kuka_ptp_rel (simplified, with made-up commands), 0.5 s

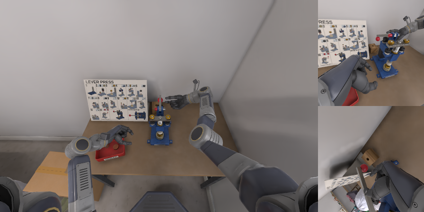R joints -6 55 41 31 23 -85 59, 655 -52 189, 1 100 0, 31 0 -95, 25, tips 15 19 124, 15 75 126, 6 43 74, -10 40 66, -21 39 60. L joints 2 -8 18 114 47 -78 -4, 400 148 172, -1 -64 -76, -100 1 1, 23, tips 15 -21 124, 15 -73 125, 6 -44 75, -10 -40 66, -21 -39 60. Torso joints 653. Base. Head 0 49. Camera 112 0 752, 66 0 -75, 0 -100 0

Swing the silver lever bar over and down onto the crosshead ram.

R: PTP_REL {A1 -1.94, A2 -0.21, A3 0.06, A4 0.51, A5 0.21, A6 1.20, A7 1.09}
R: GRIP(29.2)
R: SET_thumb({thumb_x 0.1, thumb_y -3.1, thumb_z 0.0})
R: SET_index({index_x 0.2, index_y 3.1, index_z 0.0})
L: PTP_REL {A1 0.02, A2 0.05, A3 0.03, A4 -0.07, A5 0.03, A6 -0.04, A7 -0.05}
L: GRIP(23.0)
